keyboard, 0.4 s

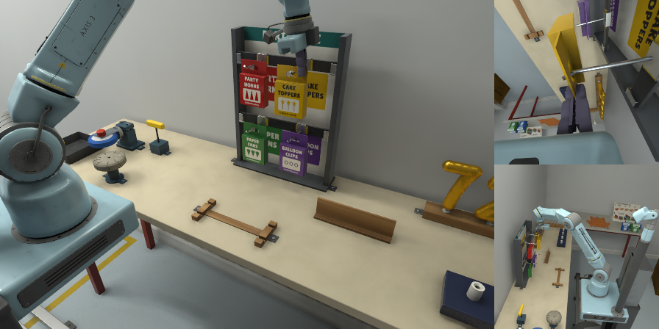R 130 219 795, 15 98 -9, 51 0 86, 1. Camera 598, -1 52 86, 100 3 0

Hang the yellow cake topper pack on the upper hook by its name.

> d17 f4 w27 x1
